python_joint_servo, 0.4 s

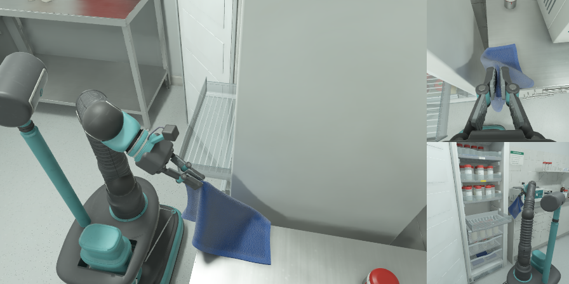R joints 140 0 61 37 78 -40, -226 -416 1098, -5 -80 -59, -100 7 0, 7. Torso joints 140. Camera -623 -534 1659, 67 13 -73, 19 -98 0
arm.servo_j([2.446, -0.001, 1.068, 0.639, 1.369, -0.704])
arm.gripper.move(0.007)
torso.move(0.140)

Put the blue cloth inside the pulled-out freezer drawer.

arm.servo_j([2.445, -0.163, 1.119, 0.684, 1.275, -0.607])
